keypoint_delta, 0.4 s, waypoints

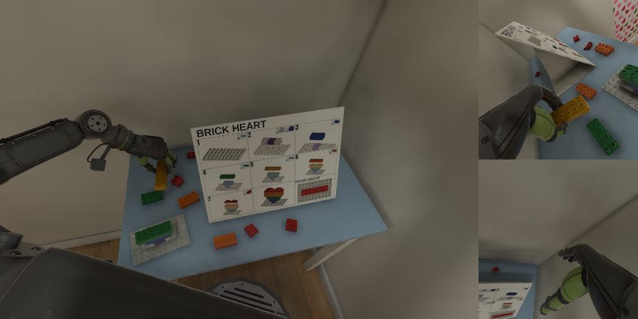R 249 102 442, 0 100 -1, 25 1 97, 96, tips 15 -12 123, 21 106 124, 4 106 125, -13 107 122, -28 104 102. L -241 556 373, 1 100 1, -99 1 -17, 27, tips 15 -25 124, 24 -67 125, 7 -68 125, -10 -41 57, -22 -42 52. Base. Camera 651, 0 80 59, 100 0 0

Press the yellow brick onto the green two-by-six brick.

R500500500 L513494470516500519483501479t501488497i499506498m500504499r500499499l501500500 B500500500
